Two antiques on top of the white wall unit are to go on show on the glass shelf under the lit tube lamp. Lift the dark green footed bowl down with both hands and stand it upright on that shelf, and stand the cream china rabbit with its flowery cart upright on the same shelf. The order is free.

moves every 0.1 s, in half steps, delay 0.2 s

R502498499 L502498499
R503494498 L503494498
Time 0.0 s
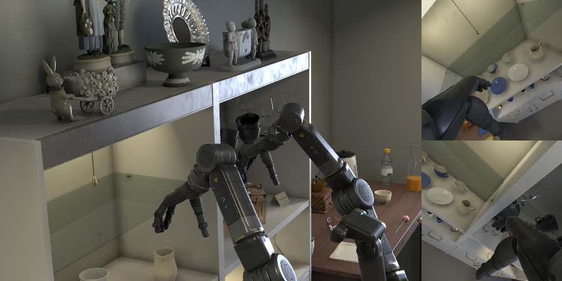C514 R531659756500600500412500548096t515488623i521606624m504606625r487607622l472604602e600672742 L479659657500600500588500452096t515512623i521394624m504394625r487393622l472396602e528671604

R505484497e502490499 L507484496e492496502
R509470495501500502500e503476498 L509470495501500502500e488486502
R509458495e504464495 L507458496e490474506
R507452496e497458486 L505452497e496466518
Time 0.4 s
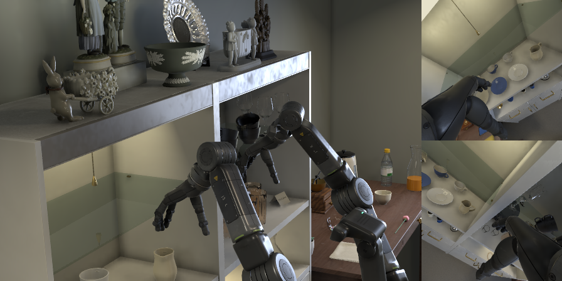C514 R531657755500600500412500548096t515488623i521606624m504606625r487607622l472604602e600671742 L479657657500600500588500452096t515512623i521394624m504394625r487393622l472396602e528670605

R503442498e489450472 L504442500e505458529
R500444500e487450468 L502444499e510454529
R500450500e494454481 L500452500e508456518
R500452500e496454481 L500454500e508456514
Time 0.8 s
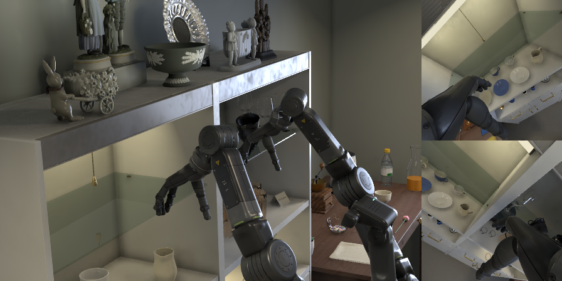C514 R532646755499600500412499548096t515488623i521606624m504606625r487607622l472604602e599662738 L481646656500600501588501452096t515512623i521394624m504394625r487393622l472396602e527663609

R500454500e497454483 L502452499e509456511
R502454499e498454485 L502452499e509456511
R502454499e496456484 L500454500e509456511
R500452500e494456481 L500454500e510456513
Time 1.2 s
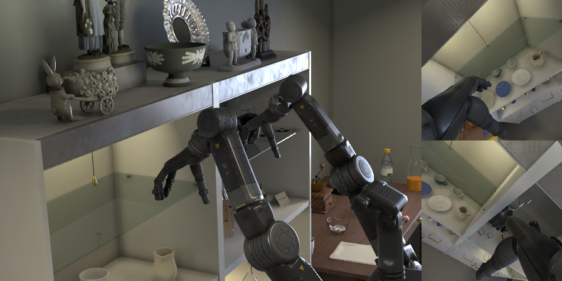C514 R532637755500600500412500548096t515488623i521606624m504606625r487607622l472604602e598652734 L480637656500600501588500452096t515512623i521394624m504394625r487393622l472396602e529654612

R500454500e493456483 L500456500e508456509
R500456500e494456485 L500456500e507458508
R500458500e495458487 L500458500e504458507
R500460500e496458489 L501460502e504460507
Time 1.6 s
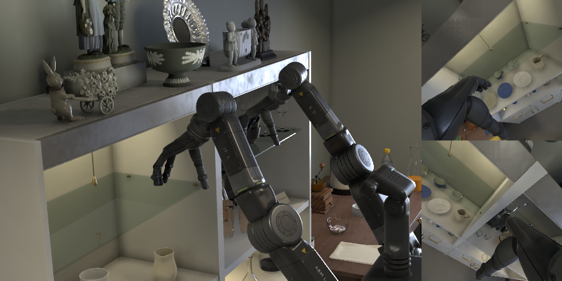C514 R532627755500600500412500548096t515488623i521606624m504606625r487607622l472604602e597643730 L480628656500600500588500452096t515512623i521394624m504394625r487393622l472396602e531645615

R500458500e499460494 L501458502e509458511
R500456500e502458499 L500456500e510456513
R501456502e503458501 L500456500e506456510
R501458502e501458502 L500460500500500500500e495462503
